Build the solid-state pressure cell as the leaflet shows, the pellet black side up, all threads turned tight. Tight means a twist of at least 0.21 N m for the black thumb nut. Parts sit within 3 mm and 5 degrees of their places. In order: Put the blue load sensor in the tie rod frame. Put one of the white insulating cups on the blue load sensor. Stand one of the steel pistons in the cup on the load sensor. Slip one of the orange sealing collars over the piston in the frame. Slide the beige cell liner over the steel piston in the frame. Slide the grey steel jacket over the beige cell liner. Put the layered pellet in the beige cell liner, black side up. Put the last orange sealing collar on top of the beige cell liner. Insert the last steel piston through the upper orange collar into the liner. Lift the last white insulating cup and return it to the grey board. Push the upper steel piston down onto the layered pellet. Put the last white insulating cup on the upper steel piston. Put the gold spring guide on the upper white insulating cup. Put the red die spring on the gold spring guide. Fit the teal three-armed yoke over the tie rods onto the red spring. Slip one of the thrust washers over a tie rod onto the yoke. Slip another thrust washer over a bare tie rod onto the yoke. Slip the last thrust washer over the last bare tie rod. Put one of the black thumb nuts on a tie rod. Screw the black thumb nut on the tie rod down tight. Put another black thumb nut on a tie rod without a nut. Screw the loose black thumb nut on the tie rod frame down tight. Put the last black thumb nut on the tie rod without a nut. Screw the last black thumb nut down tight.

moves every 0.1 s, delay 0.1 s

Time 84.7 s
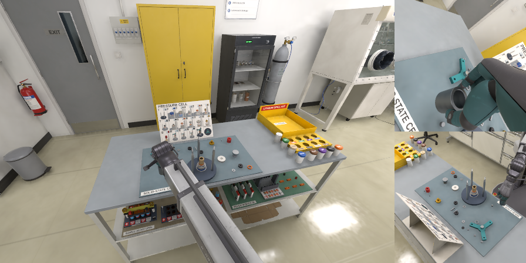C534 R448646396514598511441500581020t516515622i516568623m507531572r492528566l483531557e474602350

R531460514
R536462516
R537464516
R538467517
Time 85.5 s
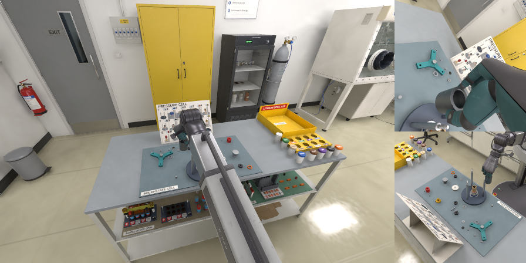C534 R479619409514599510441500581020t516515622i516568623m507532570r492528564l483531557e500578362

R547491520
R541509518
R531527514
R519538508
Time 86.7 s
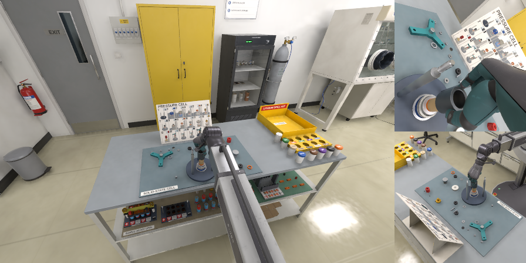C534 R498648418515598510442500581020t516515622i516568623m507532570r492528564l483531557e516603368

hold
Rt502518496r499501498l501500500
R501500500
R502502500
R502504500
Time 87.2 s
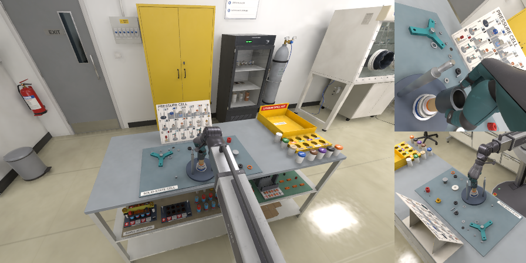C534 R498649418515598510442500581020t517515622i516568623m507532570r492529564l483531556e516603368

R501505500
R501505500
R501504500
R501504500
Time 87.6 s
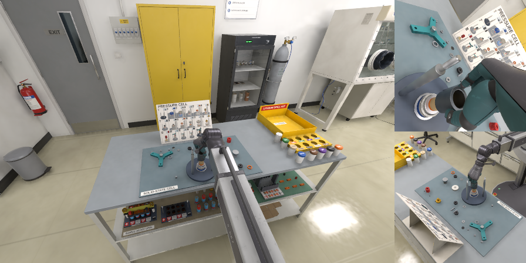C534 R498652418515598510442500581020t517515622i516568623m507532570r492529564l483531556e516605368

R501505500
R501505501
R501504501
R501504500
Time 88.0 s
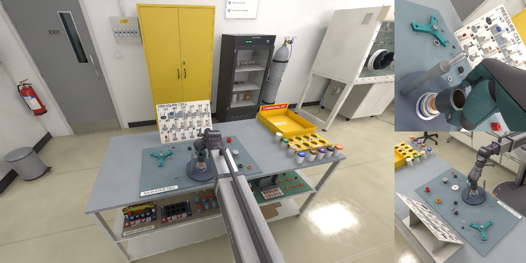C534 R498654418515598510442500581020t517515622i516568623m507532570r492529564l483531556e516607368

R501504500
R501504500
R501505500
R501505500
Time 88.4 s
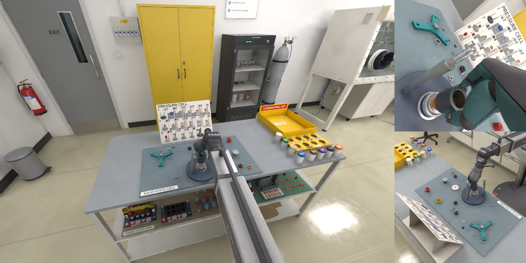C534 R498656417515598510442500581020t517515622i516568623m507532570r492529564l483531556e516609368

R501504501
R501504501
R501505500
R501505500
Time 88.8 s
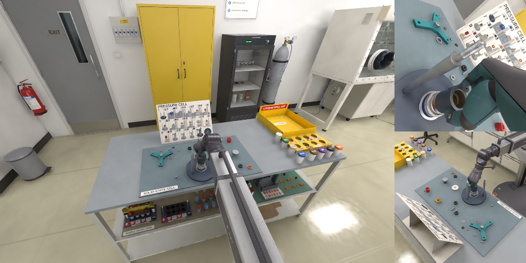C534 R498659418515598510442500581020t517515622i516568623m507532570r492529564l483531556e516611368

R501504500
R501504500t500518496
R501504500
R501503501
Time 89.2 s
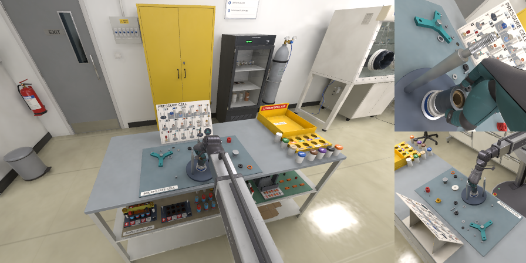C534 R498661417515598510442500581020t517515622i516568623m507532570r492529564l483531556e516613368

hold
hold
R501499500
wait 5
Rt500509499i501491499r500500499l500500501
Rt500499500i500499500r500500499l500500499
R501499501i500501500r499500500l501500500
R501498501r499500500l501500500
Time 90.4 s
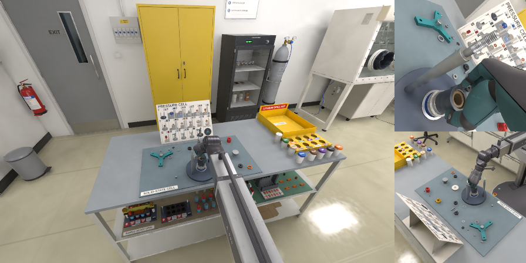C534 R498661418515598510442500581022t516513622i516569623m507532570r492528564l483531556e516613368

Rt500500499i500501500r500500501
R501497500t500499500i500501500r501500500
R501491500t500495500i500505500m500500501l500500501
R501483500t499493500i500513500m500500503r500501506l500500506
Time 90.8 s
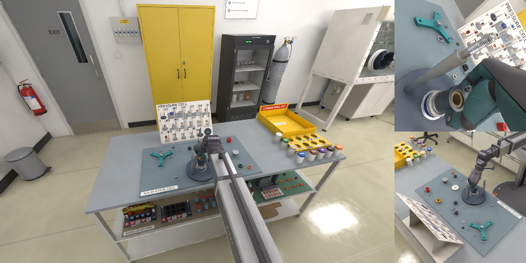C534 R498659418515598510442500581025t516512622i516571623m507532570r493528565l483531556e516611368

R501471501t499495500i500513500m500502511r499501506l500499507
R501461501t499499500i499508500m500501507l499501507
R501456500t499502500m500503509r499502506l500501504
R501455500t500503500m499503508l500501503
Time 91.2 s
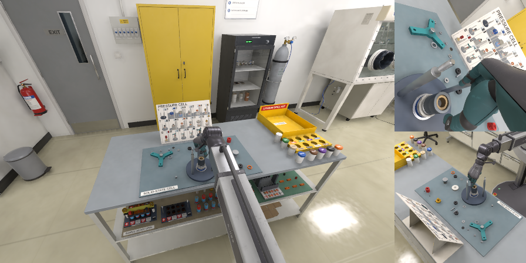C534 R498643417515598511442500581036t515508622i515583623m507534579r492530572l482531564e516598368

R501458501t500503500m500501503r500502504l500500505
R501462501t500504500m500501503r500501504l500501506
R501471501m500501502r500500502l500501502
R501481501r500500502l500501502
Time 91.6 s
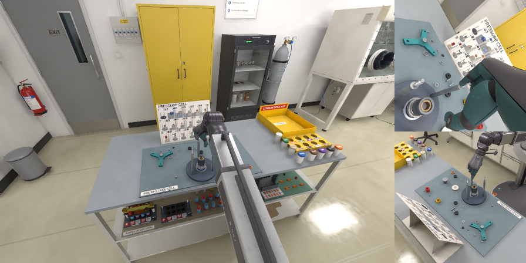C534 R498627417515598511442500581033t515511622i515583623m507536584r492531577l482532569e516585369

R501491501m499501502l500501502
hold
Rm500500501
R501500500
hold
Rt500498500i500503499
